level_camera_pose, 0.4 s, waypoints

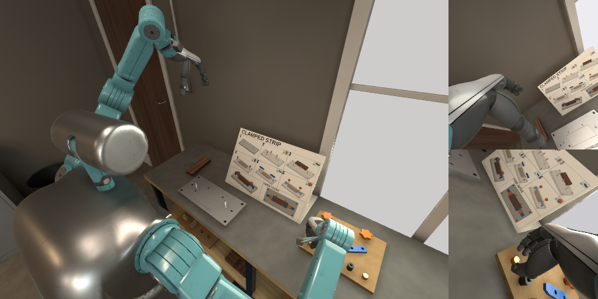R 267 712 420, 0 100 0, 21 0 98, 27, tips 15 26 125, 24 68 126, 6 68 125. L -119 210 700, 0 100 0, -58 0 -81, 96, tips 15 12 123, 21 -106 124, 4 -106 125. Base. Camera 760, -4 56 82, 100 7 0
R567678355500600500521500598027t500500500i500500500m500500500 L470552425500600500442500419096t500500500i500500500m500500500 B500500500

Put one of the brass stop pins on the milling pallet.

R567682355500600500521501598028
